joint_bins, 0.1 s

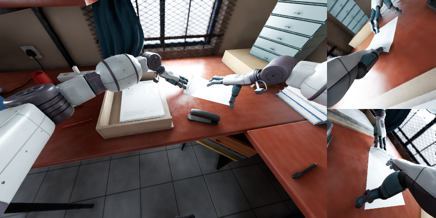R joints 118 87 -91 116 78 -42 -4, 672 -452 27, 13 -12 -98, 83 55 4, 119, tips 69 -10 144, 33 166 128, 6 168 134. L joints 112 17 -82 78 87 -51 -33, 834 -171 -19, 17 -3 -98, -8 100 -5, 35, tips 73 -128 92, 37 -177 119, 6 -189 126. Torso joints 271. Camera 257 -14 457, 65 -11 -75, -17 -98 0

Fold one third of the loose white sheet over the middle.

128 128 128 128 128 128 128 132 116 156 114 129 128 129 128 130 127 128 128 128 128 128 128 128 74 128 128 128 128 128 128 128 128 128 128
